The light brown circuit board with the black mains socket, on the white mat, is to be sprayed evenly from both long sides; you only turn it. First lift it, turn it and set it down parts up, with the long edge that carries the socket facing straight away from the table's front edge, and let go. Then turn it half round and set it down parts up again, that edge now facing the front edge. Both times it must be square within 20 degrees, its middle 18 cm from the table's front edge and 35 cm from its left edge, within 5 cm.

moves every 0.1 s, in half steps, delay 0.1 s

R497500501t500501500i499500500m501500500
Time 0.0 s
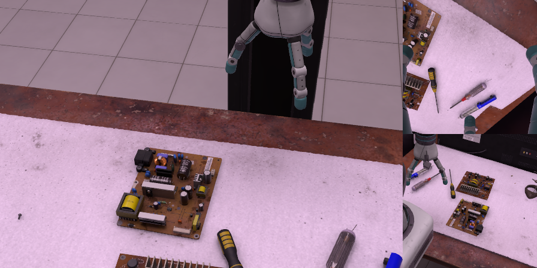C545 R525625402500600499598500480119t500431623i559534623m441534623e527520432

R490502498500512500500t500512500i490494500m510494500
R478506492500530500500
R459512485502556501500t500510499i491495499m509495499
R444520479502580501500t500506499i491495499m509495499
R433524475500596500500t500506500i490494500m510494500
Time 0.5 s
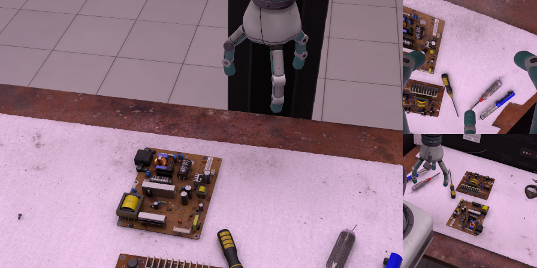C545 R519627400500600500589500454098t500444623i548528623m452528623e524521430

R431526474500600500500t500505500i489494500m511494500
R431526474500602500500t500506500i489494500m511494500
R431526474499602502500t500507500i490494500m510494500
R431526474497602501500t500508500i491495500m509495500
R430528476499602502500t500509500i496498500m504498500
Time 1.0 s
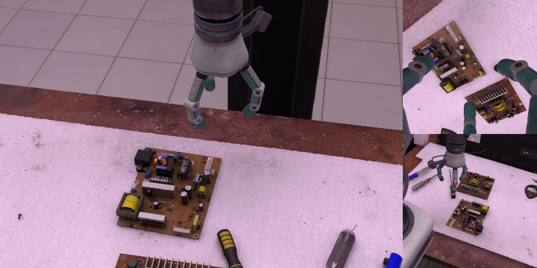C545 R504633394500600501529501404071t500453623i534520623m466520623e513529424

R431530474499602502500t500509500i496498500m504498500
R433532475499602502500t500504500i499499500m501499500
R434534475499600502500t500506499i488493497m512493497
R436536476499600502500t500505500i499499500m501499500
R436540476499602502500t500503500i499500500m501500500
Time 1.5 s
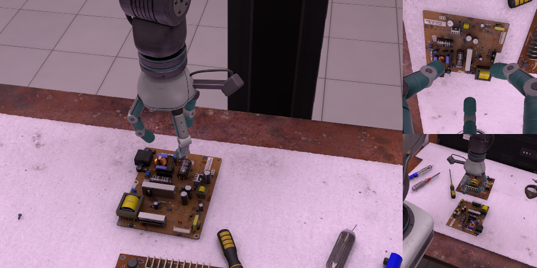C545 R486641387500600501443501418052t500463623i527515623m473515623e502540419

R438544477499602502500t500502500i504503501m496503501
R445548481499600502500t500501500
R454552485499596502500
R470548489499580502500
R483538494497558501500
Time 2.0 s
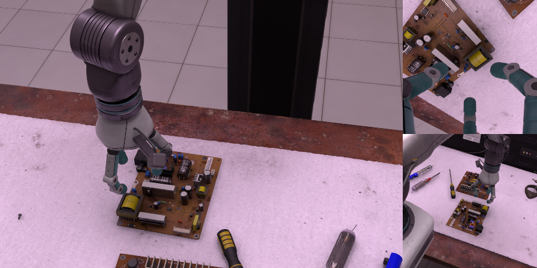C545 R471654381501600501400501499050t500468623i527516623m473516623e493556416

R494524500497534501500
hold
hold
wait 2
R499498502500500500500
hold
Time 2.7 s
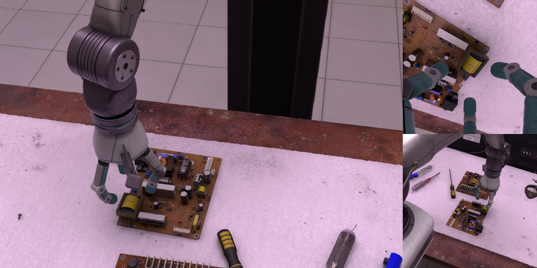C545 R469658380500600500402500520051t500468623i528516623m472516623e492562415

R501498503
R501498503
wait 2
R497514503
R495530502500502500500
R495540502
R496542500500502500500
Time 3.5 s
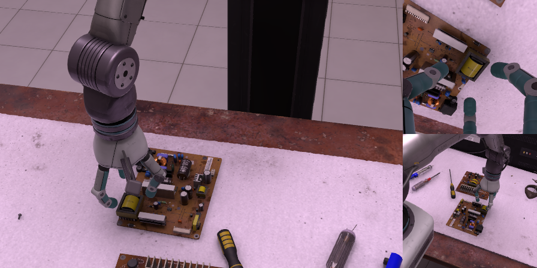C545 R469662381500600500402500521051t500468623i528516623m472516623e491565415

R497538501
R499532502
R499522502
R499514502
R499506502
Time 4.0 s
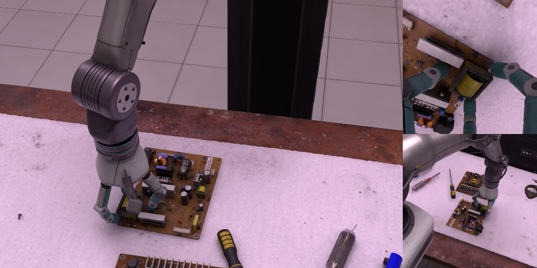C545 R468671380500600501402500521051t500468623i528516623m472516623e490573414

hold
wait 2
Rt500504500i496498500m504498500
hold
Rt500504500i496498500m504498500
Rt500504500i496498500m500500501
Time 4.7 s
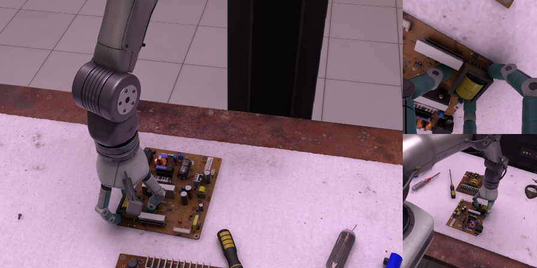C545 R468671380500600500402500521045t500471623i525514623m475515623e490574414

Rt500504500i501500500m499500500
Rt500504501
Rt500504501i501500500
Rt500505500
Rt500506500
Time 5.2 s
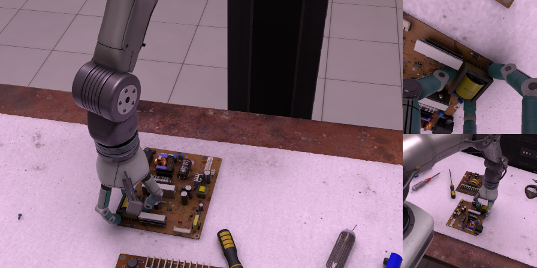C545 R468671380500600500402500521041t500477624i525515623m474515623e490574414

Rt500506500
Rt500505498i493496498m507496498
Rt500513493i481489492m519489492
Rt500517490i477487488m525486488
R499500502i478488489
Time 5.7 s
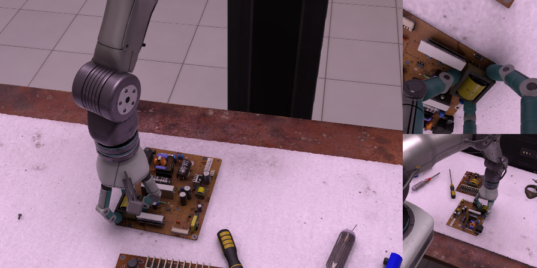C545 R468671380500600500402500521036t500482623i523513623m474515623e490574414

R499496502t500514493m525485488
R499488502
R499474502m523487489
R499458502t500516492i476487488m525485487
R499446502t500518490i474485485m528484484
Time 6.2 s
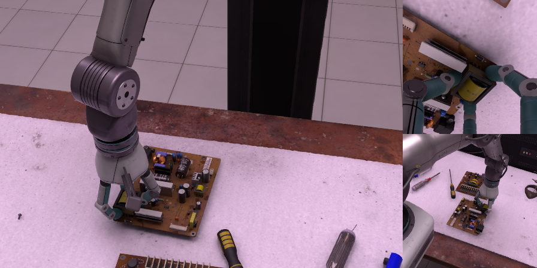C545 R468668380500600500402500521033t500484622i522513622m476514622e490572414

R499444502t500520488i471484482m530482481
R499458502
R499478502
hold
hold
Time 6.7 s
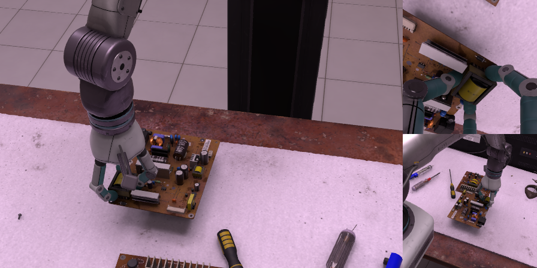C545 R468659380500600500402500521032t500485621i522513622m477513622e491563416

R501498503
R506498500500496500500
R516498497500486500500
R533498493501472498500
R551496489501454498500
R569496487501440498500
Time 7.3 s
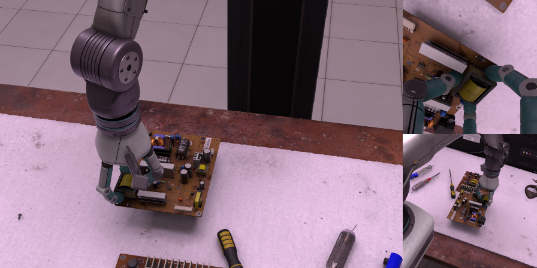C545 R472659380500600500401500512032t500485621i522513622m477513622e493562415

R583496489500430500500
R593498492501426498500
R597498498501424498500
R597498504501424498500t500518489i471484482
R596496511501424498500
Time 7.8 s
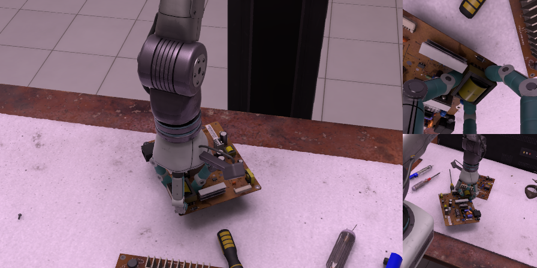C545 R493659376500600500412500453032t500485621i522513622m477513622e505557410

R595496514501426498500
R593496520501426498500
R583500523501432498500
R572504525501440498500
R555510523501452498500
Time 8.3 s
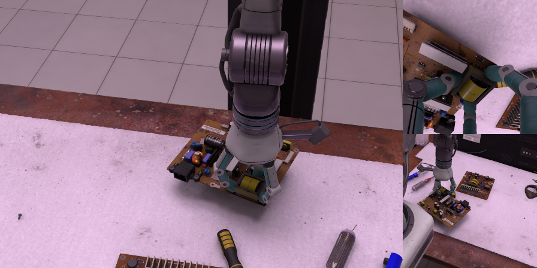C545 R517659379500600500458500409032t500485621i522513622m477513622e521552408

R538518519501466498500
R519526511501482498500
R507530505501492498500
R501532503
R499530504t500518490i471485482m531482480
